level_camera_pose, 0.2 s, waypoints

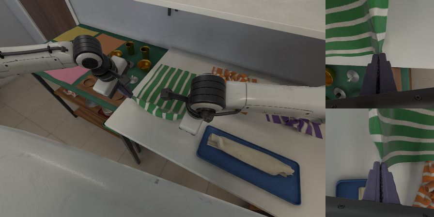R 104 438 259, 8 94 34, 45 -34 82, 3. L -142 440 382, 15 94 30, -43 34 -84, 2. Base. Head 18 55. Camera 1334, 0 82 57, 100 0 0
R526610315508594534545466582003 L464610346515594530457534416002 B500500500 E500500

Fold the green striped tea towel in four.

R525599312508593535545466582000 L463599343515594530458533416000
